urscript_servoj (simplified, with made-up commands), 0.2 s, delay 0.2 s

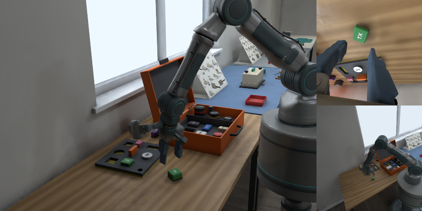R joints -52 44 107 -29 27 98, 412 396 88, 22 -8 -97, 35 94 0, 57. Torso joints 251. Base. Camera -247 1276 685, 58 -75 -32, -80 -60 -3
servoj([-0.9015, 0.7722, 1.8678, -0.4981, 0.4749, 1.7019])
rq_move(94)
set_torso([0.251])
set_base([0.000, 0.000, 0.0000])

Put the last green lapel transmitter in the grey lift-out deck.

servoj([-0.9275, 0.7655, 1.9161, -0.5691, 0.4546, 1.8472])
set_base([0.000, 0.000, 0.0004])
